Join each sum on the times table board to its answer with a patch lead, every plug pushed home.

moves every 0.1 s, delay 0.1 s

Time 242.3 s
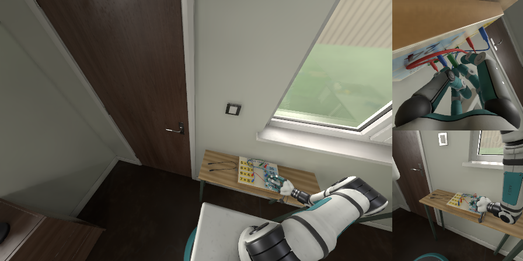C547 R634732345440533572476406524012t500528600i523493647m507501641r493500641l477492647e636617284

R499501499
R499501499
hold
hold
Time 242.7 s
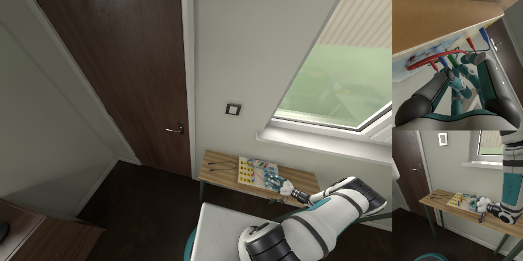C547 R635732345440533572476406524013t500528600i523493647m508502641r493501641l477492647e636617284

R498499499
R498496499
R498496501
hold
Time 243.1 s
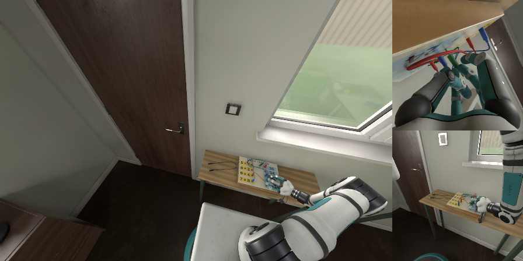C547 R634731345440533572476406524012t500527600i523493647m508501641r493500641l477492647e636616284

R499499501
R499500500
R499501499
R499501499
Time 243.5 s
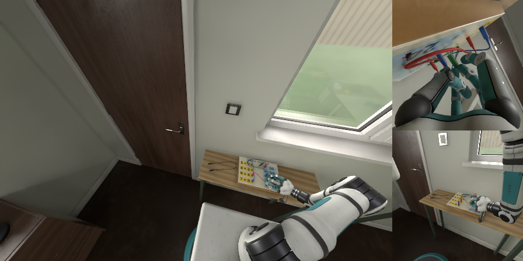C547 R634731345440533572476406524012t500528600i523493647m508501641r493500641l477492647e636616284

R499501499
R499501500
hold
hold
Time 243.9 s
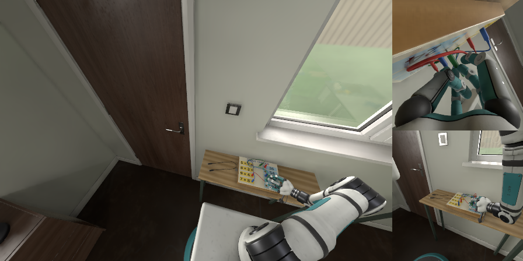C547 R634732346440533572476406524012t500528600i523493647m507501641r493500641l477492647e636617284

hold
R499500498
R500501497
R500501496
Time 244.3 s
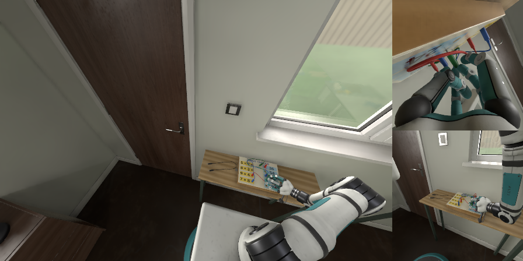C547 R634732345440533572476406524012t500528600i523493647m507501641r493500641l477492647e636618284

R500502497
R500503497
R500503498
hold
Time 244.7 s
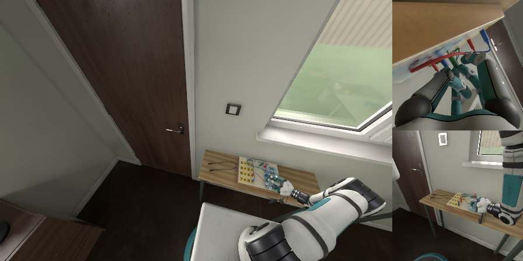C547 R635733344440533572476406524013t500528600i523493647m507502641r493501641l477492647e636619283

R500502499
R500501499500500500500
hold
hold
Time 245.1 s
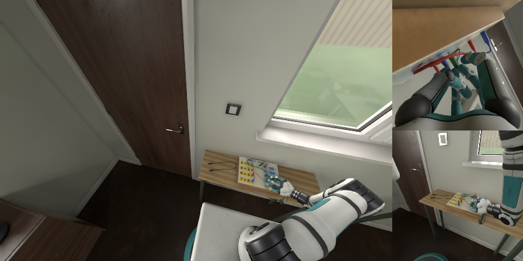C547 R635734344439533572477406523013t500527600i523493647m507502641r493501641l477492647e636619283

R499502499
R499504499
R499506499
R499507498
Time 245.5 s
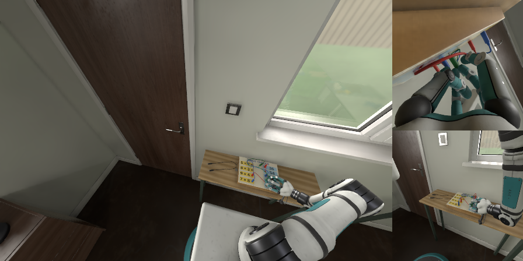C547 R635734344439533572477406523014t500528600i523493647m507504642r493503642l477492647e636620283

R499507498
R499507499r516492489
R499507499m485490488r516490488
R499506500
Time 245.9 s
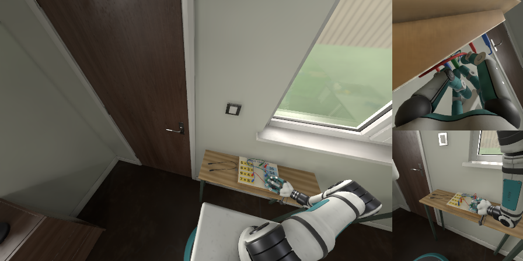C547 R635736344439533573477406523015t500528600i523493647m507507643r493505643l477492647e636622283

R499505499
hold
R498505499
hold
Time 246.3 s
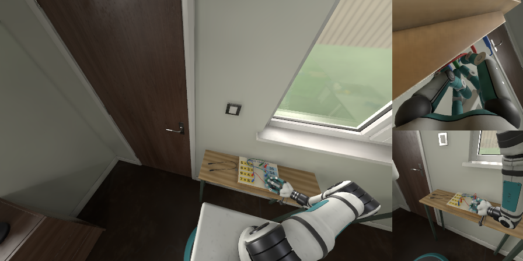C547 R636737344439532573477405523016t500528600i523493647m507508644r493507644l477492647e637623283

R498501500
R497498501
R497495501
R498494501
R499495500
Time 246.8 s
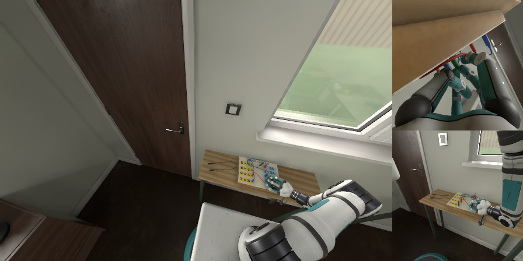C547 R635735344440533572477406524013t500528600i523493647m508503641r493502642l477492647e636621283

hold
hold
hold
Rm504506501r496506501
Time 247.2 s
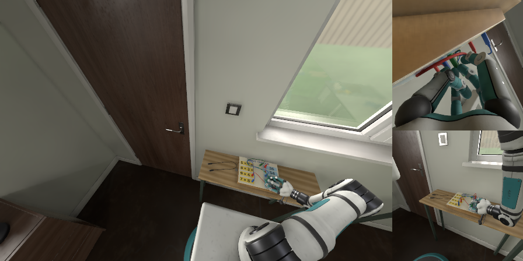C547 R635735344440533572476406524013t500528600i523493647m508501641r493499641l477492647e636620283

hold
Rr496506501
Rm504506501r496507502
Rm503509504r496510504
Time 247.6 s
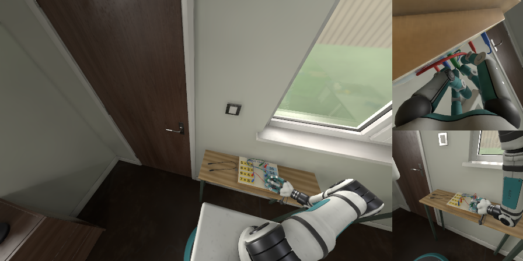C547 R635735344440533572477406524020t500528600i523493647m512507641r489506641l477492647e636620283

Rm501508505r499509505
Rm499505503
Rm498502502r502502502
hold
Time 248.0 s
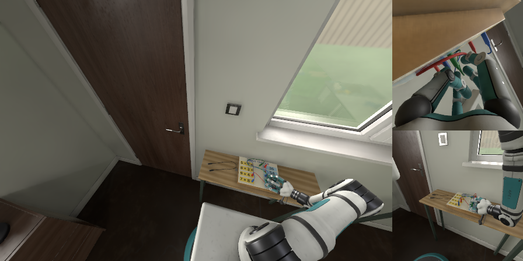C547 R635735344440533572477406524027t500528600i523493647m512515646r489515646l477492647e636620283

Rr501500500
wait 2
R501495497
R503491494
R506485491
R507478490
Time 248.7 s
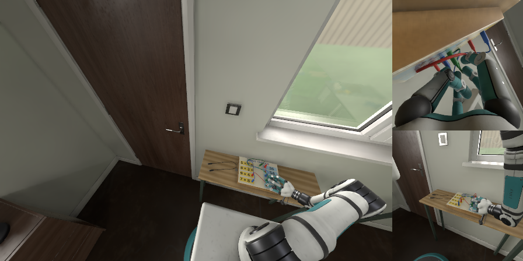C547 R636732342440533572477406524027t500528600i523493647m511514646r489514646l477492647e637617281

R507469492498500500500
R505462497494499500500
R502463505482499502500
R499468511470499504500
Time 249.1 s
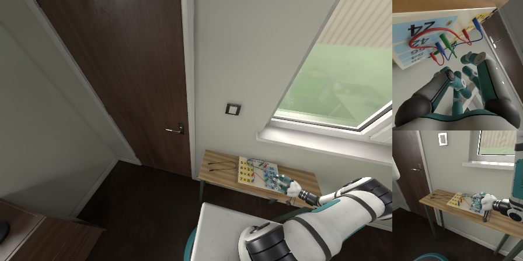C547 R639719341439538570477408531027t500527600i523493647m511514646r489515646l477492647e635600281

R498474514463501502500
R497479515462504499500
R496483516464508496500
R496487517466511493500
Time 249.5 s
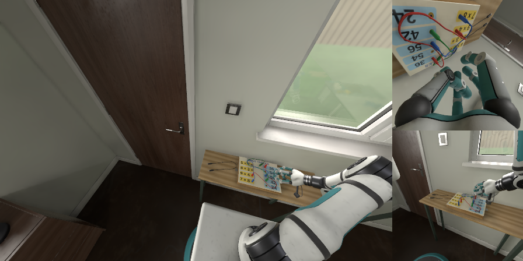C547 R639710346441568544481436574027t500528600i523493647m511514646r489515646l477492647e624582290

R495490517470514490500
R494492517473516488500
R494494517477519487500
R494496517480521486500
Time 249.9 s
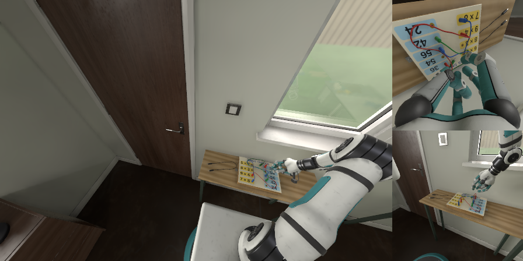C547 R638707353460589520494476597027t500527600i523493647m511514646r489515646l477492647e611572298

R494497516484522485500
R494499517488523484500
R494501516492524485500
R494503516496524486500
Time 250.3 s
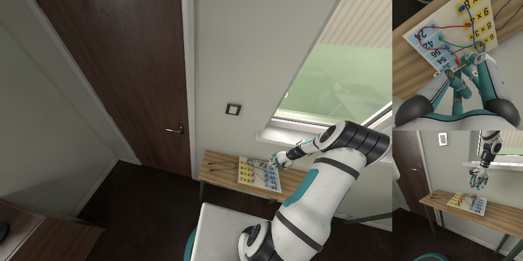C547 R636707360486599509523495597027t500528600i523493647m511514646r489515646l477492647e601567304

R494505516500524487500
R494507516503525488500
R494510516506525490500
R494514515508524493500
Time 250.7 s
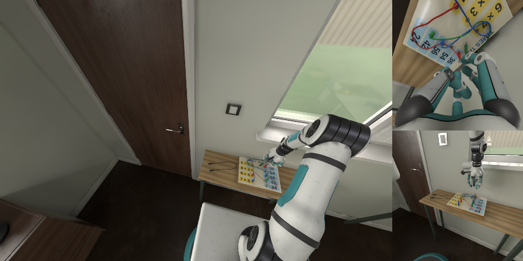C547 R635710367507599510555487583027t500528600i523493647m511514646r489515646l477492647e595567309

R495518515509523495500
R495527514509521498500
R496531513508517500500
R498527507504509500500
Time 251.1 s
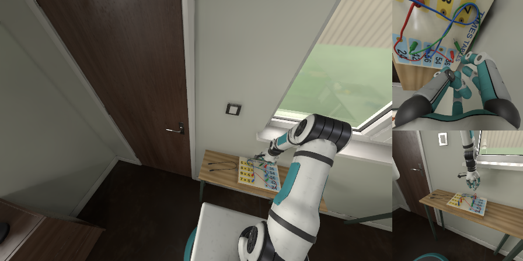C547 R633720374517597518577475559027t500528600i523493647m511514646r489515646l477492647e594575315

R500518502501503500500
R500509499
R500503499
hold
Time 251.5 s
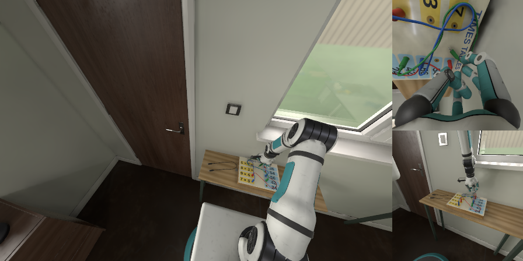C547 R633727376518596519580474554027t500528600i523493647m511514646r489515646l477492647e595579317

hold
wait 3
R500499498
hold
hold
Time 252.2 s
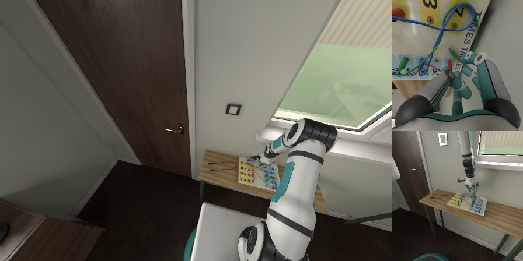C547 R633727376518596519580474554027t500528600i523493647m511514646r489515646l477492647e595579317

Ri497501500m503505500r497504500l503501500
Rr497505500
Ri497501500
hold
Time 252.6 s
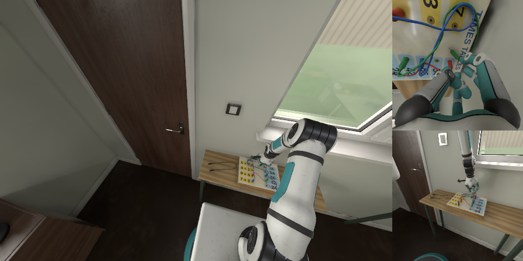C547 R633727376518596519580474554033t500527600i520494647m514519646r486518646l480493647e595579317

hold
hold
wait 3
R503506501500498499500
R505514502499496499500
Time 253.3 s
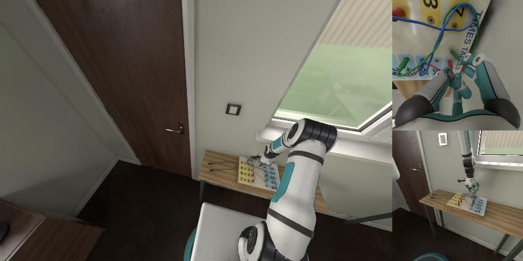C547 R633728376519596519579474555035t500528600i520494647m514519646r486519646l480493647e595580317

R505518502499496499500
R503516501500497499500
R502514500
R502513499
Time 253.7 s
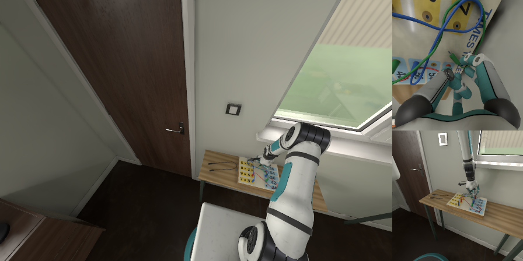C547 R635735377519596519576474559035t500528600i520494647m514519646r486519646l480493647e597587319

R502510499
R501508499
R500505499
R500504499
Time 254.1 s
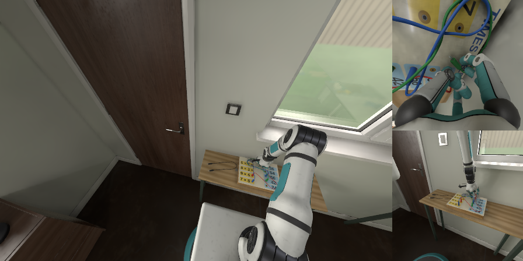C547 R635739377519596519576473559035t500528600i520494647m514519646r486519646l480493647e597590320

R500502499500500500500
Rl500501500
Rl499500501
hold
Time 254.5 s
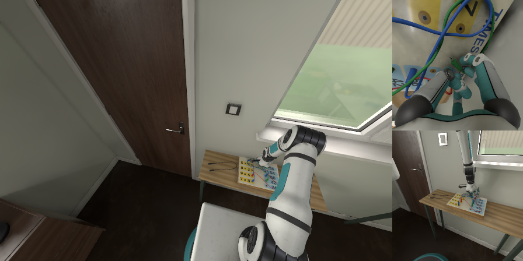C547 R635740377519596519576474559035t500528600i520494647m514519646r486519646l481494646e598591321

Rl498499502
Rl497499503
Ri493502500l498499502
Ri489504495l506502500
Ri488504494l512504494
Ri487504492l512504493
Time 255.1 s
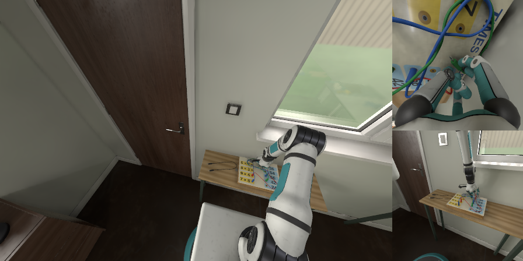C547 R635740377519596519576474559035t500528600i511497643m514519646r486519646l486496646e598591321

Ri489503494l509503494
Rl509502495
hold
Ri492500495l511501494
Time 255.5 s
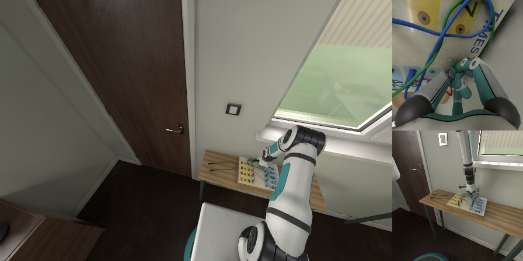C547 R635740377519596519576474559035t500528600i508499643m514519646r486519646l487498644e598591320

Ri492500496
hold
hold
R499497499
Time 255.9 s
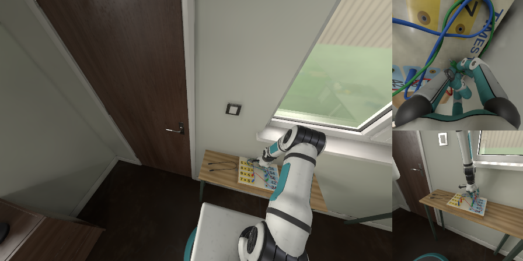C547 R635740377519596519576474559035t500528600i509498643m514519646r486519646l488498644e598591320

R499494499
R499490499499497499500
R499487498499493499500
R498483498499487499500
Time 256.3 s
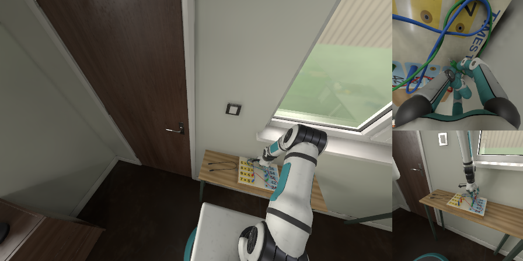C547 R635736377519596519573473563035t500528600i509498643m514519646r486519646l488498644e597588319

R498481498498483498500
R499482498497481498500
R500485498497481498500
R500487498498481498500
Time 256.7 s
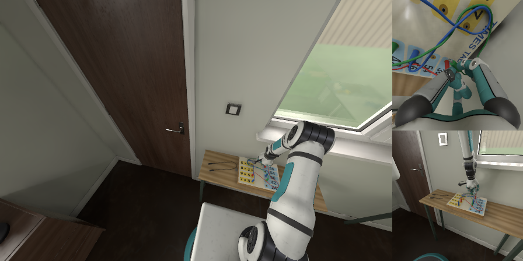C547 R634729376516597521553474581035t500528600i509498643m514519646r486519646l488498644e597582317

R500489497498480497500
R503489498498480497500
R505490498498481498500
R508491497498481498500
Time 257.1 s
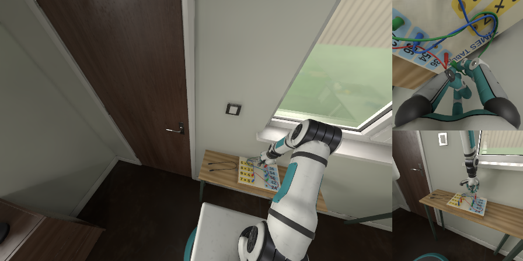C547 R635725376514597522527475593034t500527600i509498643m514519646r486519646l488498644e597578315

R511492496497481498500
R513494496497481498500
R513496496498480498500
R514499495498480497500
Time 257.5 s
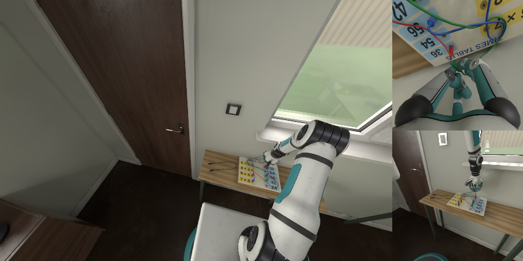C547 R640723374510597522498478598035t500528600i509498643m514519646r486519646l488498644e600578312

R516500494498481497500
R518501494498481497500
R520503494498481498500
R520504494498481498500
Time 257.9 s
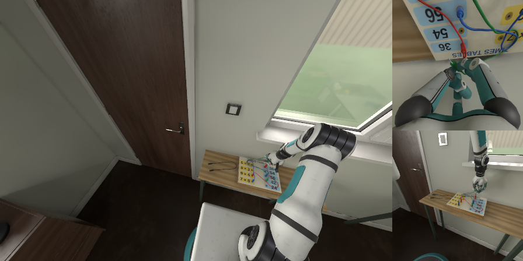C547 R648724372508597521470482594035t500528600i509498643m514519646r486519646l488498644e605581311

R520505494498481497500
R520507494498481497500
R521510493497481497500
R521512492498481497500
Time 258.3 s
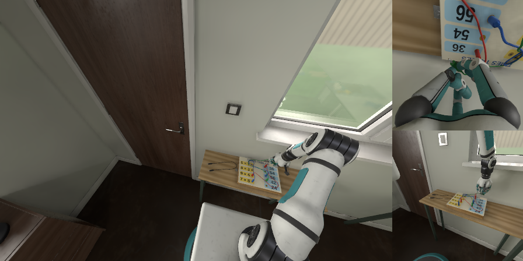C547 R657727370506598520444487582035t500528600i509498643m514519646r486519646l488498644e610587309

R521514491498481497500
R520514492498481497500
R520513492498481497500
R520510492498481497500
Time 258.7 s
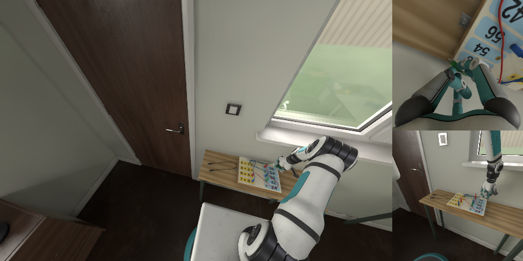C547 R665734367504598518422492562035t500528600i509498643m514519646r486519646l488498644e615595308

R520508491498481497500
R520507491498481497500
R519506490497481497500
R517504491497481498500
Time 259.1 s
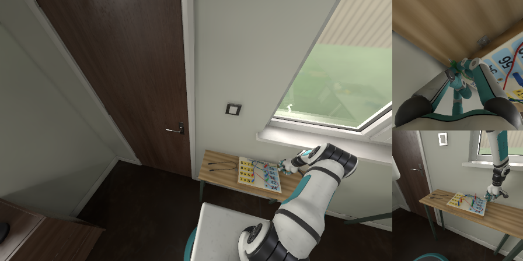C547 R674737363503599515407497538034t500527600i509498643m514519646r486519646l488498644e620602306

R514503493498481498500
R511502494498481497500
R508501495498482497500
R507499496499488498500
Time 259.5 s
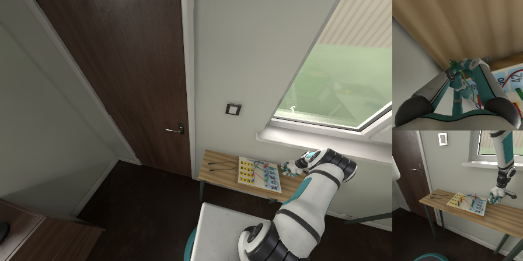C547 R680739360502599512401501510035t500528600i509498643m514519646r486519646l488498644e622606304

R505499496499494499500
hold
hold
hold
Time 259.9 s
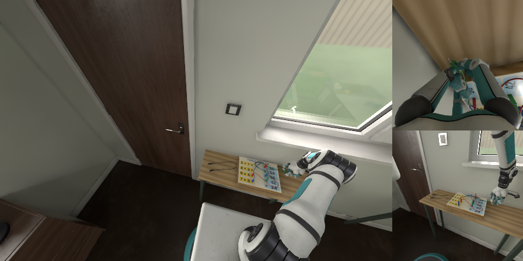C547 R681739360502599512400502505035t500528600i509498643m514519646r486519646l488498644e622607304

R499499499
R499499499
R498499499
hold
hold
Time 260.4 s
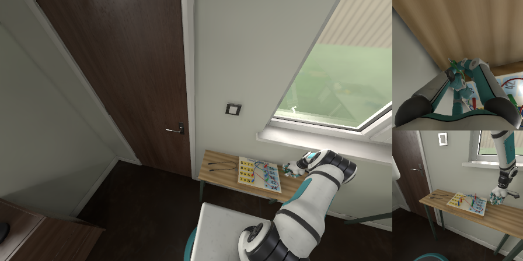C547 R681739359502599512400502505035t500528600i509498643m514519646r486519646l488498644e622607304

hold
R509500495
R519502490
R523505488
R521506489
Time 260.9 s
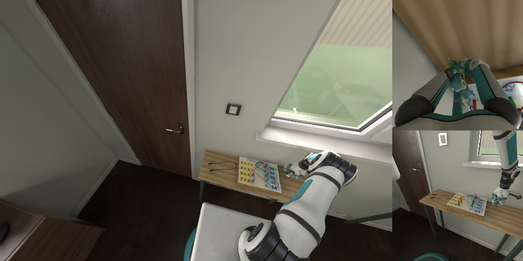C547 R686740357502599512400502505035t500528600i509498643m514519646r486519646l488498644e625611302

R517508491
R513509493
R509509495
R506508496
